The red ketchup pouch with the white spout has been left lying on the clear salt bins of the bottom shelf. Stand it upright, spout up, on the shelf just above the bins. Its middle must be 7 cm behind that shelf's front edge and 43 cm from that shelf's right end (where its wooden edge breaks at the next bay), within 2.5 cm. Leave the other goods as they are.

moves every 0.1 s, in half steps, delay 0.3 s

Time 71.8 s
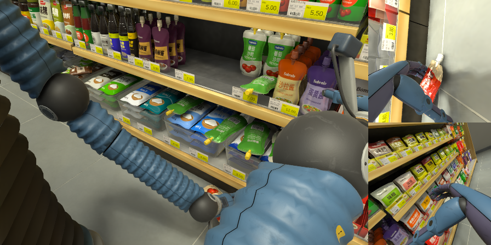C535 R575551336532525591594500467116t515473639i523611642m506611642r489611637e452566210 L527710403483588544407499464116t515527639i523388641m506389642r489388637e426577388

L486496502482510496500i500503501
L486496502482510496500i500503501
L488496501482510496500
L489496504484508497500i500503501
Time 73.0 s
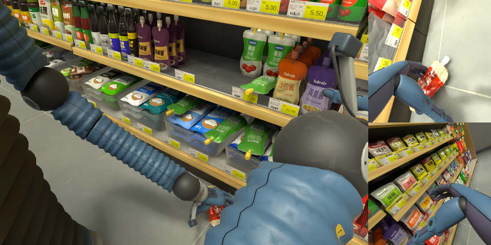C535 R575551336532526591594500467116t515473639i523611642m506611642r489611637e452566210 L522710402493597524402498478116t515527639i523390642m506389642r489388637e410580404

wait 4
Li500501500
hold
hold
hold
Li499501500
hold
hold
hold
Li500500501
Li501500501
hold
hold
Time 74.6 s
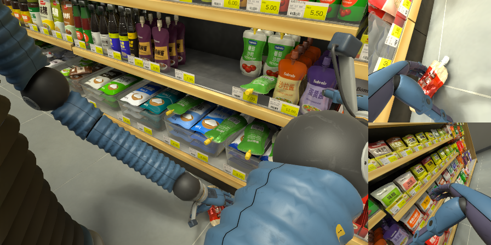C535 R575551336532526591594500467116t515473639i523611642m506611642r489611637e452566210 L522710402493597524402498478116t515527639i522389642m506389642r489388637e410580404

Li500502500
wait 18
Li500502501
hold
hold
hold
Li500501500
hold
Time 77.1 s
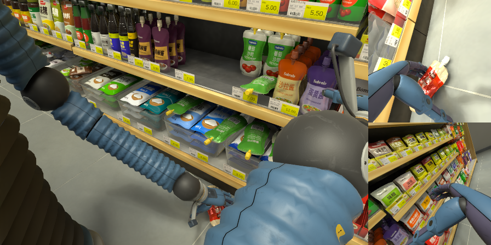C535 R575551336532526591594500467116t515473639i523611642m506611642r489611637e452566210 L522710402493597524402498478116t515527639i523389642m506389642r489388637e410580404

hold
hold
hold
Li500501500
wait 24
L502496501t500490502i500504500m500504500r500504500
L504496500500498500500t500488502i500505500m500505500r500505500
L504498500t500490502i500505500m500505500r500505500
L504498500t500494503i500506500m500505500r500505500
L506496501499498497500t500493502i500506500m500505500r500506500
L507496499t500492499i500506500m500505500r500506500
L504496500t500494498i500506500m500505500r500506500
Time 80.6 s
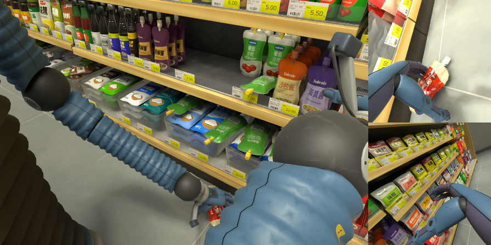C535 R575551336532526591594500467116t515473639i523611642m506611642r489611637e452566210 L523710402492597524403498477105t515515642i523395642m506395642r489394637e411579403

L506496501t499503501i500506500m500505500r500506500
L506498501501498498500t499501500i500506501m500505500r500506500
L506498501t500499499i500506500m500505500r500506500
L504496502i500506500m500505500r500506501
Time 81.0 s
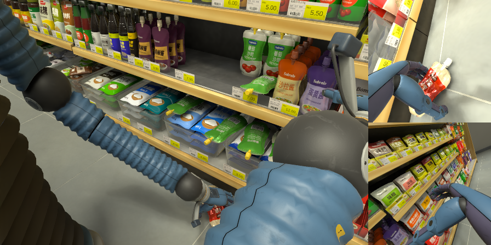C535 R575551336532526591594500467116t515473639i523611642m506611642r489611637e452567210 L524710402493597523403499477091t515508642i523402642m506402642r489401637e412579402

L504496502500498500500m500505500r500506501
L504496500i500505500m500505500r500505500
L504496500i501505500m500505500r500505500
L504498502501498498500i501505500m500505500r500505500
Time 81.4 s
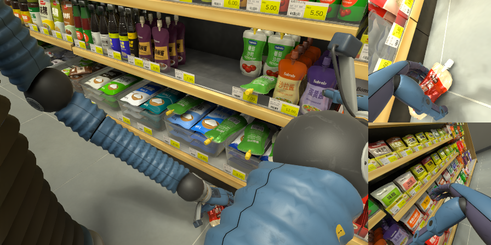C535 R575551336532526591594500467116t515473639i523611642m506611642r489611637e452566210 L526710402493597523403499475084t515507641i522409642m506408642r489407638e413579401

L504498500t500495499i500505500m500505500r500505500
L504498500t500496500i500505500m500505500r500505500
L506496501t500495501i500505500m500505500r500505500
L504496500500498500500t500495501i500505500m500505500r500505500
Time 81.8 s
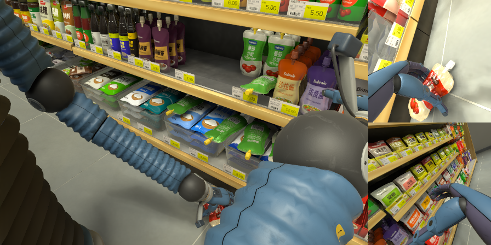C535 R575551336532526591594500467116t515473639i523611642m506611642r489611637e452567210 L527710402494597524403500474078t515507641i523414642m506414642r489412638e415579400

L504496500t500495501i500505500m500505500r500505500
Lt500495501i500505500m500505500r500505500
L502496501t500495501i500505500m500505500r500505500
Lt500495501i500505500m500505500r500505500
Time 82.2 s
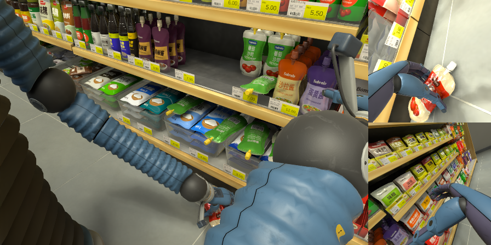C535 R575551336532526591594500467116t515473639i523611642m506611642r489611637e452567210 L528710403493597524404500473066t515501643i523420642m506420642r489416638e416579400

Lt500495501i500505500m500505500r500505500
L500498500t500495501i500505500m500505500r500505500
L502498501i500505500m500506500r500506500
Lt500495501i500505500
L500496500t499500500i500505500m500506499r500506499
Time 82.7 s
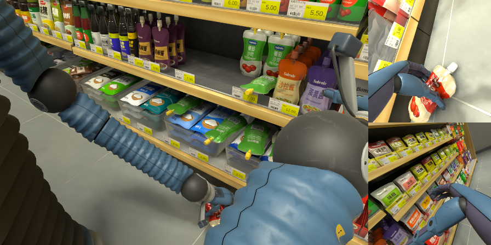C535 R575551336532526591594500467116t515473639i523611642m506611642r489611637e452566210 L528710403494597524404500473057t515497643i523426642m506425643r489421638e416579400

Li500506500m500506499r500506499
L500498500i500506500r500506499
Lt500499500i500506500m501505500r500506500
L502498501t501500500i500507499m501505500
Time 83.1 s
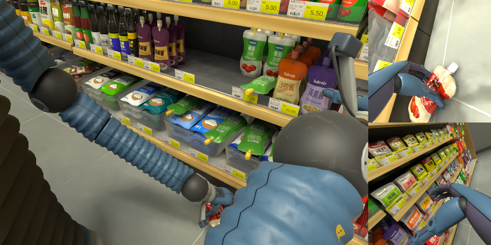C535 R575551336532526591594500467116t515473639i523611642m506611642r489611637e452567210 L529710403494597524404500473054t515498643i523430643m505429642r489425638e417578400

Li500507499m500506500r500506500
Li500507499m500506499r500506499
Lt500499500i500506499m500506499r500506499
L500498500t500499500i500506499m500506499r500506499
